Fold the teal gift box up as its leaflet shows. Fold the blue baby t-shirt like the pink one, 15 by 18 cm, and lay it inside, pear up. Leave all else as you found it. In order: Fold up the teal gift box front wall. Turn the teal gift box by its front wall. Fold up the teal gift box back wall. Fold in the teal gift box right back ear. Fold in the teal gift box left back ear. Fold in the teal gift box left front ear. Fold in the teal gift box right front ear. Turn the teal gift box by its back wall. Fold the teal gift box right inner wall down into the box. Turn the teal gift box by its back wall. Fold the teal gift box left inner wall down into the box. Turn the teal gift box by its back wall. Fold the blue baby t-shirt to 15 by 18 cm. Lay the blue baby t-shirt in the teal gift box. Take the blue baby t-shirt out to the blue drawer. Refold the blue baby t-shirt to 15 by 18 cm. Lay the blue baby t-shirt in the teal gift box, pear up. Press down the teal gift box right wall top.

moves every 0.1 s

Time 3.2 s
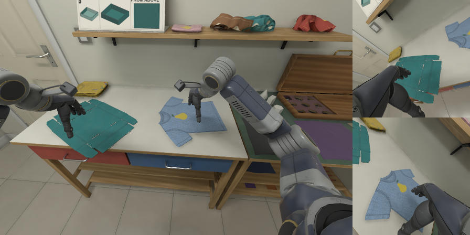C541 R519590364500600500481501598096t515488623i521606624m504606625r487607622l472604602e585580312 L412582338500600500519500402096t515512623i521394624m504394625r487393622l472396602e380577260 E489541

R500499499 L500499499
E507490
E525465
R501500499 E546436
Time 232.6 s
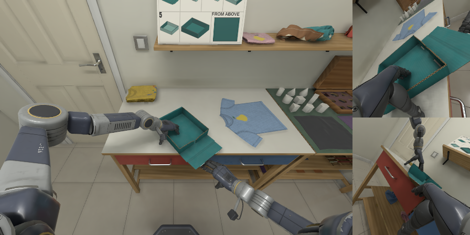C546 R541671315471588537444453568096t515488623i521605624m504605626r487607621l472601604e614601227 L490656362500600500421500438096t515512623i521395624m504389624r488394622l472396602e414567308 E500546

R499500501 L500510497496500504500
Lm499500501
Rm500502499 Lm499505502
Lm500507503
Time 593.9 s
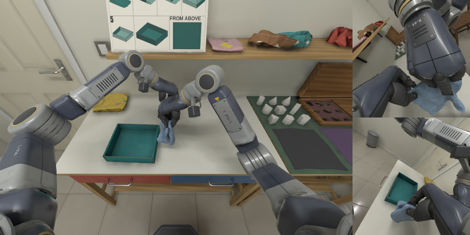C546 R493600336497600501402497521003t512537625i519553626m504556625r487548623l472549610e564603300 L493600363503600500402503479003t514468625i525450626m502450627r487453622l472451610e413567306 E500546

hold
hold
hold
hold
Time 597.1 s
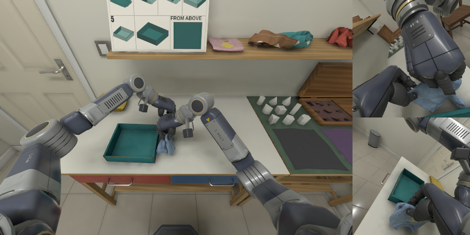C546 R488622336494600501402494518003t512537625i519553626m504556625r487548623l473549610e564614290 L489622363502600501401502485003t514468625i525450626m502450627r487453622l472451610e412579303 E500546

R483501499 L483502499500501501500
R483501499501499501500 L482501499
R482501499 L482501499500501501500e493498496
R483501499500500501500 L483501499499502501500e495498497
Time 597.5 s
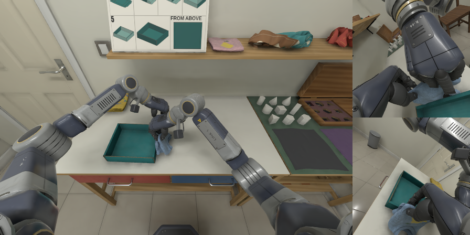C546 R480623336493600501402493517003t512537625i519553626m504556625r487548623l473549610e560613292 L481623363501600501401502487003t514468625i525450626m502450627r487453622l472451610e409580300 E500546

R483502499500500501500 L482501499e494499496
R483502499 L482502500500501500500e494501496
R482502499501500501500 L482502499e494501496
R482502499 L482502499500501501500
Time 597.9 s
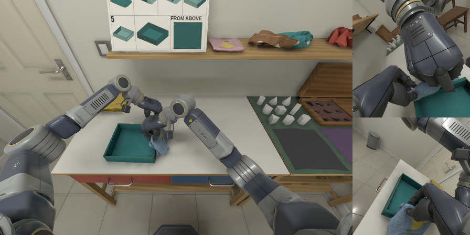C546 R472624336492600501402492517003t512537625i519553626m504556625r487548623l473549610e556612293 L473624363501600500401501488003t514468625i525450626m502450627r487453622l472451610e405580298 E500546

R483503499500499501500 L483503499
R484505499500499501500 L483504499500501501500
R484506499 L484506499500502500500
R486506499500500501500 L485506499
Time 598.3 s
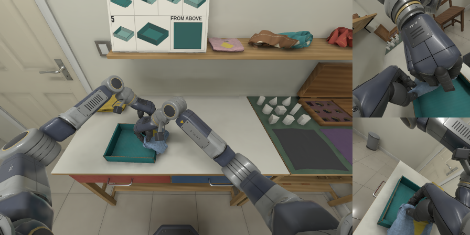C546 R464626337491600501402491516003t512537625i519553626m504556625r487548623l473549610e552611295 L466626363500600500400500491003t515468625i525450626m502450627r487453622l472451610e403581296 E500546

R491503499 L491504499
R498501499501500501500 L498500499500500501500
hold
hold
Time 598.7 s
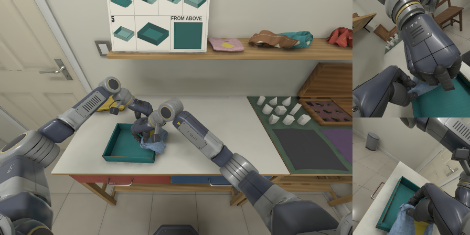C546 R462627337490599502402489515003t512537625i519553626m504556625r487548623l473549610e551611294 L463627363500600500400500491003t515468625i525450626m502450627r487453622l472451610e403582295 E500546

hold
hold
hold
hold
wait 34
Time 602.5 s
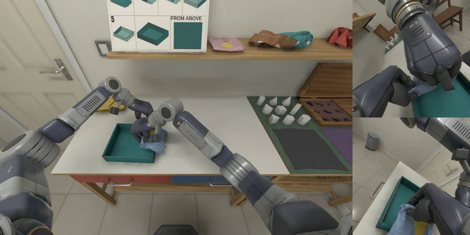C546 R462627337490599502402489515003t512537625i519553626m504556625r487548623l473549610e551611294 L463627363500600500400500491003t515468625i525450626m502450627r487453622l472451610e403582295 E500546

R494503499 L494504499
R488507499500499501500 L488508499500501500500
R485510499 L485509499
R486510499 L485509500500501500500e498500498
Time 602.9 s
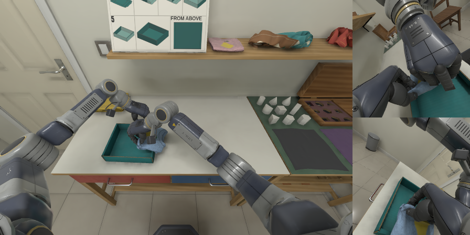C546 R456631337489599501402489514003t512537625i519553626m504556625r487548623l473549610e548611295 L458631363500600500400500492003t515468625i525450626m502450627r487453622l472451610e402583294 E500546

R487510499500500501500 L486510499500501501500
R488511499 L487511499500501501500
R488511499 L488511499500502501500
R488510499501499501500 L488510499
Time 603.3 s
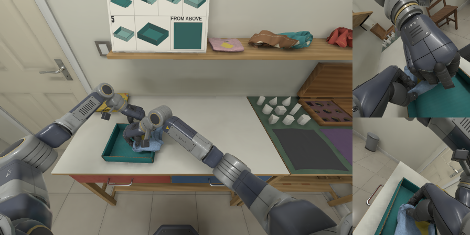C546 R450636337488599501402488514003t512537625i519553626m504556625r487548623l473549610e545610294 L452636363499600500400499494003t515468625i525450626m502450627r487453622l472451610e401584293 E500546

R488510499 L488510499
R488511499500500501500 L488510499500501500500
R489510499500500501500 L488510499
R489509499 L489510499500501501500
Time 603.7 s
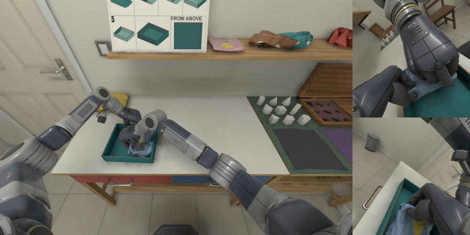C546 R445641337487599502402487513003t512537625i519553626m504556625r487548623l473549610e541610294 L446641363499600500400499495003t515468625i525450626m502450627r487453622l472451610e401586292 E500546

R489509499500500502500 L489509499
R488509499 L488508499500501501500
R489508499501499501500 L488508499
R488507499501499501500 L489508499500502501500
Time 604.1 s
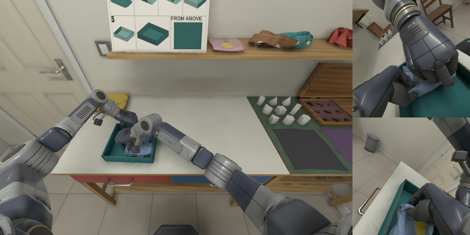C546 R439645337485599502402485512003t512537625i519553626m504556625r487548623l473549610e538609294 L440645363498600500400498496003t515468625i525450626m502450627r487453622l472451610e401588291 E500546

R489507499 L489507499
R489507499500500501500 L489506499
R489507499 L489506499500501500500e501497502
R489506498501499501500 L489506499500502501500
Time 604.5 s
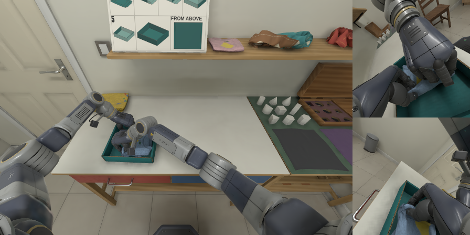C546 R434649337485599502402484512003t512537625i519553626m504556625r487548623l473549610e533608294 L435648363497600500400497499003t515468625i525450626m502450627r487453622l472451610e401587291 E500546

R490505499501499502500 L489505499501502501500
R491504499 L490504499
R495502499 L494502499500501501500
hold
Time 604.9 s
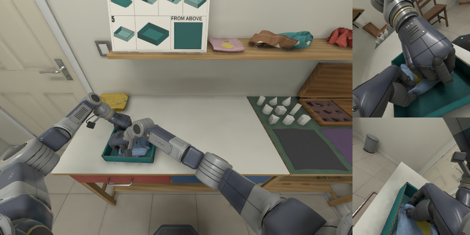C546 R430650337483599502402483511003t512537625i519553626m504556625r487548623l473549610e530607294 L432650363496600500400496501003t515468625i525450626m502450627r487453622l472451610e402587292 E500546

hold
L501499499500500500500
hold
hold
hold
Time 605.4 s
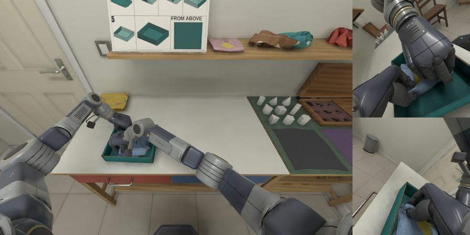C546 R430650337483599502402483511003t512537625i519553626m504556625r487548623l473549610e530607294 L432650363496600500400496501003t515468625i525450626m502450627r487453622l472451610e402587292 E500546

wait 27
R500502499 L500502499
R499505499 L498505499
Rt504519493i501490496m500496498r500503499l499503500 Lt502480493i496509496m502504497r500496500l499496500
Rt503505498i501501499m500502500r500510499l498512501 Lt501491497i497496500m501495498r500492500l499490500
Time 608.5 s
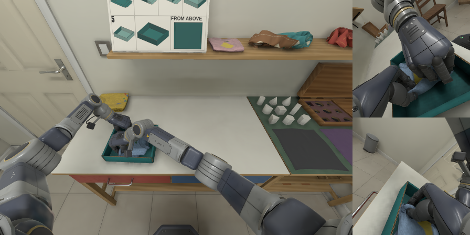C546 R430652337483599502402483511003t513537625i520553626m504556625r487549622l472550610e529607293 L431652363496600500400496501004t515468625i524450626m502449627r487453621l472451610e402588292 E500546

Rt502495499i501509499m500506500r500513499l499514501 Lt500500499i497488500m501489498r500489500l499483501
Rt502493499i500509499m500506500r501511500l500509500 Lt500502499i499486500m501489499r500487500l500488500
Rt502493500i500508499m500505500l501505499 Li498490499m501491500l501494499
Ri500503500m500502500l501503499 Li498495499m501497500l501498499
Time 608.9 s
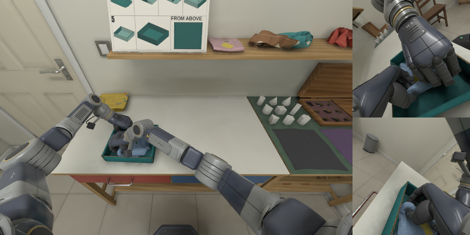C546 R430652337483599502402483511016t515531624i521563625m504563625r487562622l472563610e529607293 L431652363496600500400496501017t515469624i522436626m504437625r487438621l472436610e402588292 E500546

Rt500499500 Li498499499
R501498499i500499500m500499500 L501498498
R501488499t500501500 L501493498t501495499i501501500r500503500l500503500
R501477499 L500486499t501487497i501505499m500502499
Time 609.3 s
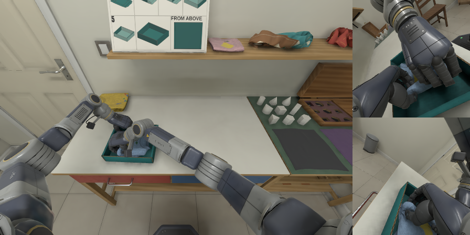C546 R430651337483599502402483511017t515531624i521563625m504563625r488563622l472565609e529606294 L431651363496600500400496501018t515469624i520435625m504437625r487437621l472435609e402587292 E500546

R504473499 L500482499t502480494i500509498m500504499
R508474499t500499500i500501500m500501500r500501500l500501500 L500481499t502483494m500504499
R514475499500501500500 L499482498t501490496r500501500l500501500
R519476499500502499500t500498500i500502500m500502500r500502500l500502500 L497482498t501493497r500501500l500502500
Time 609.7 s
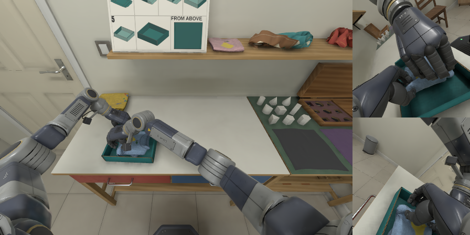C546 R433639337483598502402483512018t515530624i521564625m504563625r488564622l472566609e533605296 L430643363496600500400496501005t516458622i520438624m504439624r487440621l472438609e400585292 E500546

R524478499500503498500 L495481498500498499500t500498499i500504499m500501500r500500501l500501500
R526478498499503498500t500498500i500502500m500502500r500502500l500502500 L492481499500496499500t500506501i501500500m500498500r500496500l500496500e494491498
R528480498499503499500m500502500r500502500 L490483498500496499500t499511503i501497501m500496501r500495500l500494500e493490498
R530482499500503499500t500498500i500502500m500502500r500502500l500502500 L489483498500496499500t500512502i500495501m500495501r500494500l500494500
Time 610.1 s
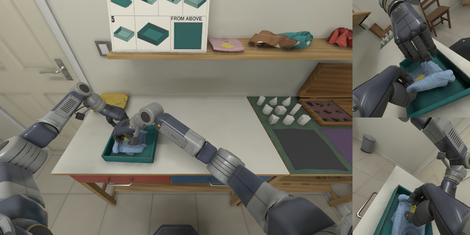C546 R444629337485599503403485517022t515528624i521566625m504565625r488566622l473568609e541607297 L427636363498600500400498496012t515465623i521438625m504437625r487437622l472435609e397581290 E500546

R532487500500503499500i500501500e517508496 L488483498500496498500t500510502i500496501
R533490499500503499500t500498500i500501500m500501500r500501500l500502500 L488484498500495498500t500505500r500497500l500497500
R535494499500503499500m500501500r500501500 L486486497500494499500i500499500
R535496499500503500500i500501500m500502500r500501500 L486488496500494500500i500499500m500498500r500498500l500498500
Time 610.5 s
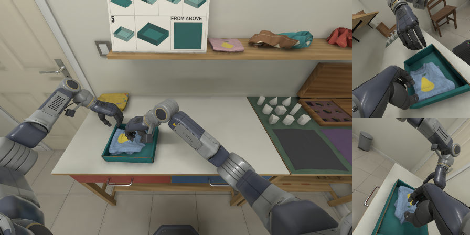C546 R458625337486599504403486521025t515527624i521567625m504567625r488568622l473570609e550611294 L421629363500600500401500489025t515474624i521434626m504434625r487433622l472431609e393579287 E500546

R535497499499503500500m500501500r500501500 L485490495500493500500i500499500r500499500
R535496500499503500500t500498500i500502500m500501500r500502500l500501500 L485492495500493500500t500501500i500498500r500499500l500498500
R534496500500503500500i500501500r500501500 L484493496500493500500r500499500
R532497499500503500500i500501500m500501500r500501500l500502500 L485493496500493500500t500502500i500498500m500499500r500498500
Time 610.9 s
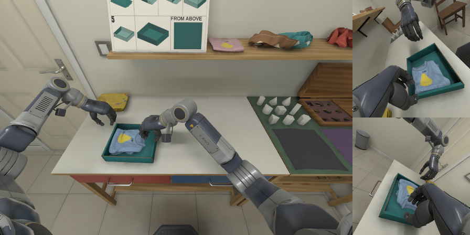C546 R473624337486599504405485526028t514525624i521569625m504568625r488569622l473571609e558615290 L413626361500600500402500478027t515474624i521432626m504432625r487431622l473429609e389579283 E500546

R531497499500503499500m500501500l500501500 L486493495500494501500l500499500
R530497499500502499500t501499500i500501500m500501500r500501500l500501500 L486493495500494501500t500502500i500499500m500498500l500499500
R529497499500502500500m500501500 L487494496501494500500l500499500
R526497500500502500500 L489495497500494500500e495495494
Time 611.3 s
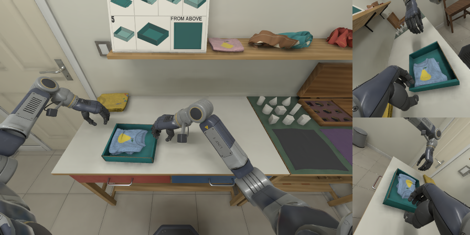C546 R486623337486599505406485530030t515524624i521569625m504569625r488570622l473572609e564618285 L407623360500600500405500469031t515476624i521430626m504430625r487430622l473428609e387578279 E500546

R516498499 L494496497
hold
hold
hold
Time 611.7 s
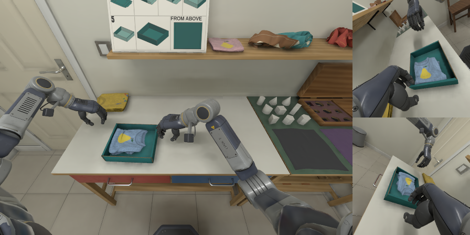C546 R490622338487599505406486531031t515524624i521570625m504570625r488570622l473572609e566619284 L405622359500600500406500466031t515476624i521430626m504430625r487430622l473428609e385577278 E500546

R501500499500501500500
hold
R501499499500500500500 L502499499
L502499499
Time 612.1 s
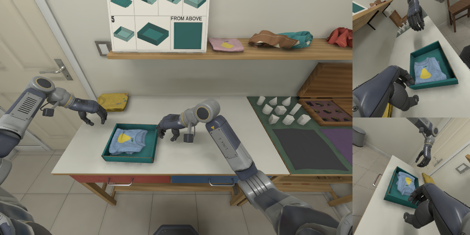C546 R490622338487599505406486531031t515524624i521570625m504570625r488570622l473572609e566619284 L405622359500600500406500466031t515476624i521430626m504430625r487430622l473428609e386577278 E500546

hold
hold
R493503504500499499500t500503500i500499500m500499500r500499500l500499500
R484506510499498497500t500507499i500497499m500498499r500498500l500498500
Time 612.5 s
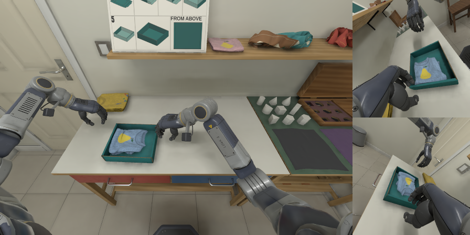C546 R487623339488599504406488530029t515525624i521569625m504569625r488570622l473572609e565618285 L405622359500600500406500467031t515476624i521430626m504430625r487430622l473428609e385577279 E500546

R480508512498498495500t500503500i500499500m500499500
R479508513499499495500t500508498i500496499m500497499r500498500l500498500
R478508513499498496500t500500501i500501500m500500501
R478508514499498496500t500506499i500497500m500498500r500498500l500498500
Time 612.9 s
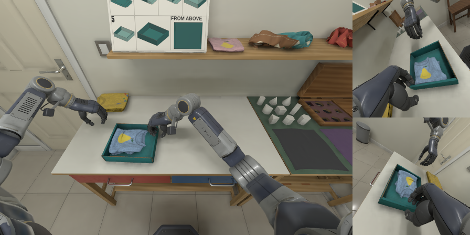C546 R478627345496600501404496528022t515531624i521567625m504568625r488567622l473569609e559612293 L405622359500600500406500467031t515476624i521430626m504430625r487430622l473428609e386577278 E500546

R478509514499498495500t500497501i500502501m500501500
R477510514499498495500t500504499i500497500m500498499r500497500l500497500
R477512514499498495500t500498501i500498500m500497500
R478514513499498494500t500502500i500499500m500499500r500497500l500497500
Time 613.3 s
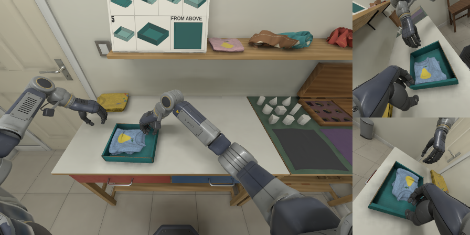C546 R468633352505600498403505525018t515532624i521565625m504565625r488564622l473567609e549604300 L405622359500600500406500466031t515476624i521430626m504430625r487430622l473428609e386577278 E500546

R479515513499498495500t501508498i500496499m500498500
R480516512499498495500t500499500i500498500m500499500r500498500l500498500
R482518511500499495500t500502500
R485519510500499495500t499496502i500500501m500498501
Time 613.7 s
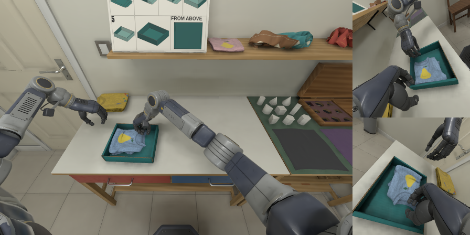C546 R459640358513599497403513522014t516534623i521563625m504564625r488562622l473564609e537595304 L405622359500600500406500467031t515476624i521430626m504430625r487430622l473428609e386577278 E500546

R490520506500499497500t500502500i500499500m500499500
R494521503t501510497i500494499m500496499
R498523501500500500500t500499500i500499500m500498500
R500521500
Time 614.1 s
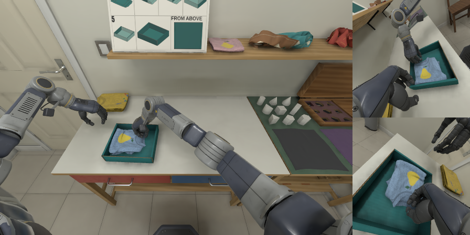C546 R457650359515599496404516521008t516537623i521560625m504561625r488562622l473564609e529592303 L405622359500600500406500466031t515476624i521430626m504430625r487430622l473428609e386577278 E500546

R501514499
R502507499
R501504498
R501504498
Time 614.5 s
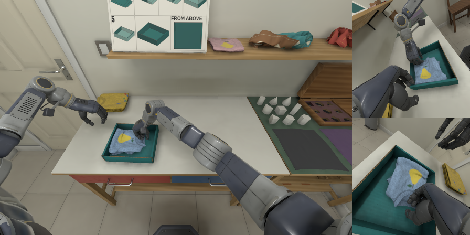C546 R457654360515599496403515521013t515533624i521561625m504561625r488562622l473564609e527592302 L405622359500600500406500467031t515476624i521430626m504430625r487430622l473428609e386577278 E500546

R501504498
R501504498
hold
R502501498
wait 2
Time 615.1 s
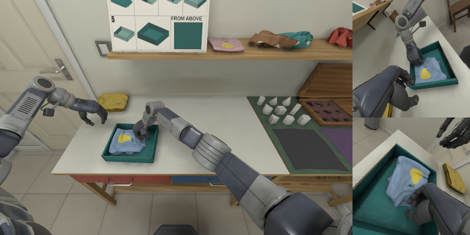C546 R456655360515599497403515521013t515533624i521560625m504561625r488562622l473564609e527593302 L405622359500600500406500467031t515476624i521430626m504430625r487430622l473428609e386577278 E500546

hold
Ri500501501m500501500
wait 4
Ri500502500
hold
Ri501503500
Ri501503501m500501501
hold
hold
R504501497
R505501497
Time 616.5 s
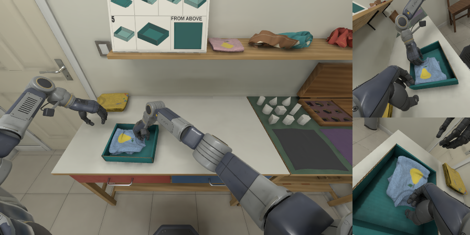C546 R457655360514599497403515521014t515533624i521562626m504562626r488562622l473564609e527593302 L405622359500600500406500467031t515476624i521430626m504430625r487430622l473428609e386577278 E500546

R506501497i500502501
R507501496
R508501496
R508502496i500499499m500499499
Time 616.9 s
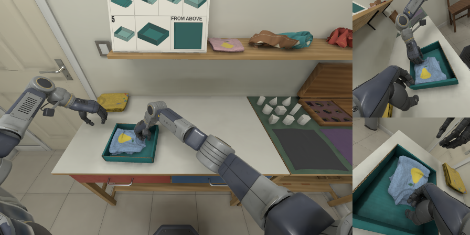C546 R459655359514599497403515521015t515533624i521563626m504562626r488562622l473564609e530595302 L405622359500600500406500466031t515476624i521430626m504430625r487430622l473428609e386577278 E500546

R507502497
R507502497
R507501497i499499500
R506501497
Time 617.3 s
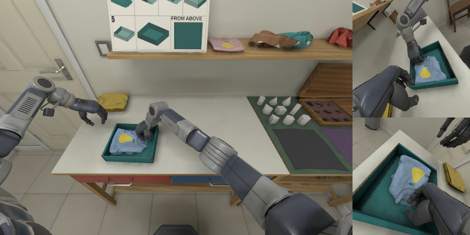C546 R461655358514599497403515521014t515533624i521562625m504561625r488562622l473564609e533597302 L405622359500600500406500467031t515476624i521430626m504430625r487430622l473428609e386577278 E500546

R505501497
hold
hold
hold
Ri501500500
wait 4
Ri500500501
hold
hold
Ri500501500
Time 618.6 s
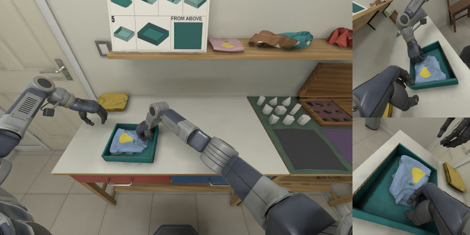C546 R461655358515599497403515521013t515533624i521561626m504561625r488562622l473564609e534597302 L405622359500600500406500467031t515476624i521430626m504430625r487430622l473428609e386577278 E500546

hold
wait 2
R502498499i500501500
R502496499
R502494499i500501500
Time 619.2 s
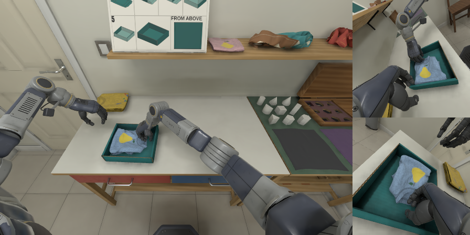C546 R461655358515599496403515521013t515533624i521561625m504561625r488562622l473564609e534597302 L405622359500600500406500467031t515476624i521430626m504430625r487430622l473428609e386577278 E500546

R502492499
R501492499i500499500
R501492498i500499500
R501486498
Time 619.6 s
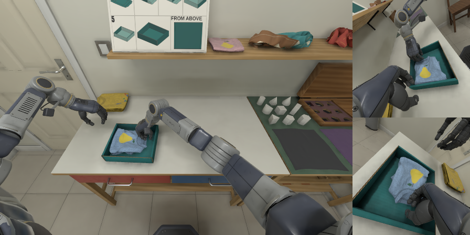C546 R461651358515599496403516521013t515533624i521561625m504561625r488562622l473564609e534597302 L405622359500600500406500467031t515476624i521430626m504430625r487430622l473428609e386577278 E500546

R501480499
R503476498
R505475496t500499500i500501500m500501500r500501500l500501500
R507476493501501502500
